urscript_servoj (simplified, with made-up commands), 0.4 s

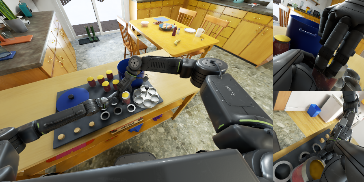R joints 85 23 -95 86 120 -65 -69, 459 17 130, 0 0 -100, -52 85 0, 49, tips 14 8 104, 19 69 105, 5 70 105, -8 36 47, -19 35 42. L joints 45 51 -79 111 36 -10 93, 461 22 83, -12 -88 -45, -99 14 0, 52, tips 13 -7 105, 20 -72 105, 6 -71 105, -8 -34 55, -18 -32 50. Torso joints 720. Base. Camera 130 -8 583, 61 -8 -79, -12 -99 0
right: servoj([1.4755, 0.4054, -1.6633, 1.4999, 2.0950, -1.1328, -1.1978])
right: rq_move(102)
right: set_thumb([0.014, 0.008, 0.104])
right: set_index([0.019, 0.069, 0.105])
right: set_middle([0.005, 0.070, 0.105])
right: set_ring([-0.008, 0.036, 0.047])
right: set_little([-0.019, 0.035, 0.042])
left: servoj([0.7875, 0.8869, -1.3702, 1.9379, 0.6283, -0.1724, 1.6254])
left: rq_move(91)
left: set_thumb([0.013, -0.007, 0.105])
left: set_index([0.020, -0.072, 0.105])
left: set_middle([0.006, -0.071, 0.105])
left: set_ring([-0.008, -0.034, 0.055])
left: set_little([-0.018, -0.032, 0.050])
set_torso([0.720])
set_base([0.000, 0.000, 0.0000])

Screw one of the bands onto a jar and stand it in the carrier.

right: servoj([1.6219, 0.5233, -1.8612, 1.7928, 1.7767, -0.6839, -0.3706])
right: rq_move(149)
right: set_thumb([0.016, 0.047, 0.092])
right: set_index([0.017, 0.049, 0.102])
right: set_middle([0.005, 0.050, 0.099])
right: set_ring([-0.008, 0.035, 0.048])
right: set_little([-0.018, 0.034, 0.043])
left: servoj([0.2379, 0.6911, -0.8390, 2.1115, 0.0878, -0.5872, 1.8655])
left: rq_move(154)
left: set_thumb([0.016, -0.051, 0.090])
left: set_index([0.018, -0.049, 0.101])
left: set_middle([0.004, -0.048, 0.098])
left: set_ring([-0.008, -0.034, 0.053])
left: set_little([-0.018, -0.032, 0.048])
